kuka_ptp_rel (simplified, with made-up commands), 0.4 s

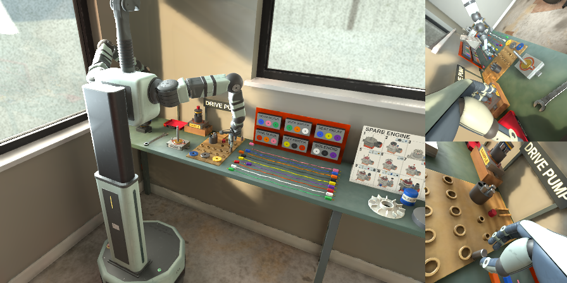R joints 107 47 5 92 -19 0 -74, 481 -352 840, -1 0 -100, 87 49 0, 23, tips 13 21 105, 20 58 106, 6 57 105, -8 34 55. L joints 124 36 24 89 4 -44 -102, 518 206 1014, 0 0 -100, -7 100 0, 81, tips 13 10 103, 18 -89 104, 3 -89 105, -11 -90 102. Torso joints 817. Base. Camera -927 -934 1638, 79 40 -46, 46 -89 2

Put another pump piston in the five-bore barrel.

R: PTP_REL {A1 -4.53, A2 -0.80, A3 1.70, A4 -2.88, A5 -1.61, A6 0.43, A7 0.34}
L: PTP_REL {A1 0.07, A2 0.04, A3 -0.03, A4 0.10, A5 0.01, A6 0.05, A7 -0.02}
